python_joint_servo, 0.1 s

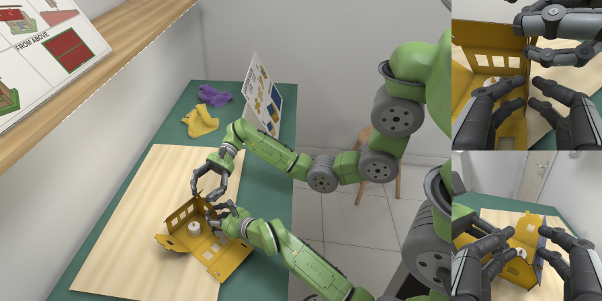R joints 14 0 41 73 107 -113 41, 578 -76 143, 31 89 -34, 92 -20 33, 32, tips 18 -24 147, 18 24 147, -18 24 147, -18 -23 146. L joints -27 -27 41 93 19 -49 100, 543 -65 63, 77 -48 -41, -51 -86 6, 8, tips 19 15 144, 18 -9 146, -18 -11 145, -18 10 145. Torso joints 677. Base. Camera 329 525 816, 21 -76 -62, -97 -22 -5
right.servo_j([0.236, 0.003, 0.708, 1.266, 1.870, -1.981, 0.711])
right.gripper.move(0.032)
right.move_thumb(0.018, -0.024, 0.147)
right.move_index(0.018, 0.024, 0.147)
right.move_middle(-0.018, 0.024, 0.147)
right.move_ring(-0.018, -0.023, 0.146)
left.servo_j([-0.480, -0.463, 0.710, 1.631, 0.335, -0.856, 1.749])
left.gripper.move(0.008)
left.move_thumb(0.019, 0.015, 0.144)
left.move_index(0.018, -0.009, 0.146)
left.move_middle(-0.018, -0.011, 0.145)
left.move_ring(-0.018, 0.010, 0.145)
torso.move(0.677)
base.move(0.000, 0.000, 0.000)

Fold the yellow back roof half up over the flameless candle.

right.servo_j([0.235, 0.003, 0.704, 1.263, 1.866, -1.978, 0.707])
right.move_thumb(0.018, -0.024, 0.146)
right.move_middle(-0.018, 0.022, 0.146)
right.move_ring(-0.018, -0.025, 0.147)
left.servo_j([-0.479, -0.461, 0.711, 1.630, 0.336, -0.856, 1.749])
left.gripper.move(0.021)
left.move_thumb(0.019, 0.022, 0.146)
left.move_index(0.018, -0.016, 0.146)
left.move_middle(-0.018, -0.018, 0.146)
left.move_ring(-0.018, 0.017, 0.147)
